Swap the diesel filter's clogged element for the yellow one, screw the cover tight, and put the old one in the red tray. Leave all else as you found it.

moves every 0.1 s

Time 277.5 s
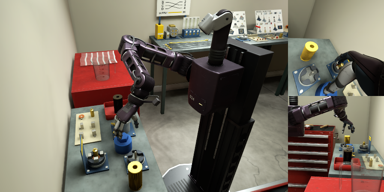C531 R482634400500600501425501434074t512495605i520582605m505582605r492534555l482533550e480574482

R515501442e510502443
R515501443e514503445
R514502447e516505450
R512505455e515508458
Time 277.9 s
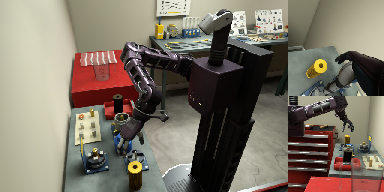C531 R488635378500600501425501434074t512495605i520582605m505582605r492534555l482533550e485575460

R509509465
R506512480
R503513492
R501508498
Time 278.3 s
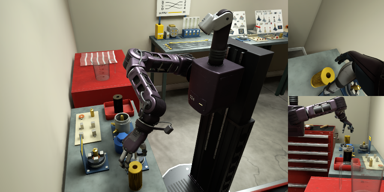C531 R490640371500600500425500434074t512495605i520582605m505582605r492534555l482533550e489579450

hold
hold
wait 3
R501500502
hold
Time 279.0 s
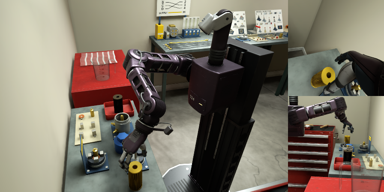C531 R490640371500600500425500434074t512495605i520582605m505582605r492534555l482533550e488580450

hold
hold
R500504501
R500510502
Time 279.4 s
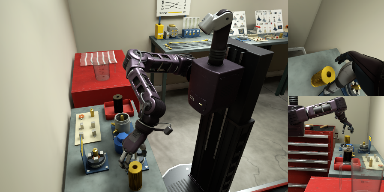C531 R489641371500600500425500434074t512495605i520582605m505582605r492534555l482533550e488580451

R500518502
R500523502
R501520501
R501513500
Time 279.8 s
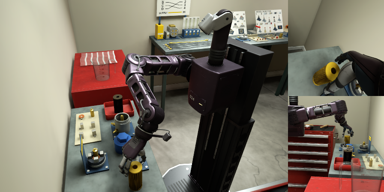C531 R489649372500600500425500434074t512495605i520582605m505582605r492534555l482533550e487585450

R501506500
hold
R501500500
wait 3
Rt500505500i500495500m500494500
